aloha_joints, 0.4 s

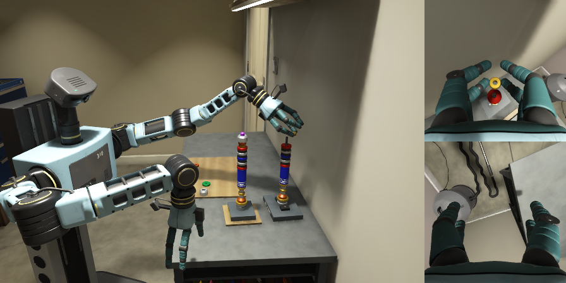R joints 108 36 -96 82 -76 96 136, 530 -174 108, 0 0 -100, 0 100 0, 112, tips 19 -66 131, 19 66 131, -19 66 131, -19 -66 131. L joints 101 19 -48 40 -126 70 -86, 765 228 326, 82 -15 -56, -18 -98 -1, 13, tips 19 16 131, 19 -14 130, -19 -18 131, -19 18 131. Torso joints 489. Base. Camera 810 -774 658, -30 88 -36, 95 31 -2
[1.756, 0.325, -0.841, 0.701, -2.192, 1.218, -1.509, 0.12, 0.019, 0.016, 0.131, 0.019, -0.014, 0.130, -0.019, -0.018, 0.131, -0.019, 0.018, 0.131, 1.889, 0.620, -1.680, 1.429, -1.327, 1.682, 2.379, 1.00, 0.019, -0.066, 0.131, 0.019, 0.066, 0.131, -0.019, 0.066, 0.131, -0.019, -0.066, 0.131, 0.489, 0.000, 0.000, 0.000]

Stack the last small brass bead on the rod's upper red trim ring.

[1.701, 0.415, -0.840, 0.893, -2.195, 1.273, -1.425, 0.12, 0.019, 0.016, 0.131, 0.019, -0.013, 0.130, -0.019, -0.013, 0.130, -0.019, 0.013, 0.130, 1.889, 0.620, -1.680, 1.429, -1.327, 1.682, 2.379, 1.00, 0.019, -0.066, 0.131, 0.019, 0.066, 0.131, -0.019, 0.066, 0.131, -0.019, -0.066, 0.131, 0.489, 0.000, 0.000, 0.000]
